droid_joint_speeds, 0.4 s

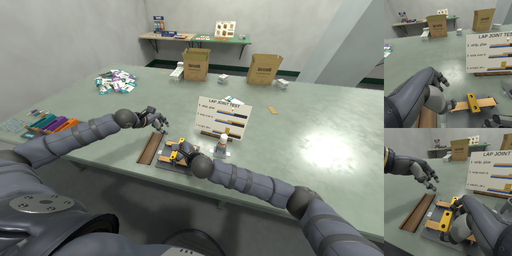R joints 51 8 -83 107 11 -65 109, 424 201 99, -4 67 -74, 100 6 0, 35, tips 14 12 124, 14 79 125, 6 45 63, -10 42 56, -22 42 51. L joints 26 72 -35 117 54 -46 69, 528 287 141, 15 -49 -86, -96 -26 -2, 23, tips 15 -20 124, 15 -73 125, 7 -43 74, -10 -40 66, -22 -39 60. Torso joints 696. Base. Head 17 45. Camera 128 25 610, 67 21 -71, 30 -95 0

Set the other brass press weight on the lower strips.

[-0.02, 0.00, -0.02, -0.02, -0.02, 0.03, 0.01, 0.79, 0.000, 0.000, 0.000, 0.000, 0.000, 0.000, 0.000, 0.000, 0.000, 0.000, 0.000, 0.000, 0.000, 0.000, 0.000, 0.00, 0.00, 0.00, 0.00, 0.00, 0.00, 0.00, 0.76, 0.000, 0.000, 0.000, 0.000, 0.000, 0.000, 0.000, 0.000, 0.000, 0.000, 0.000, 0.000, 0.000, 0.000, 0.000, 0.000, 0.000, 0.000, 0.000, 0.00, 0.00]
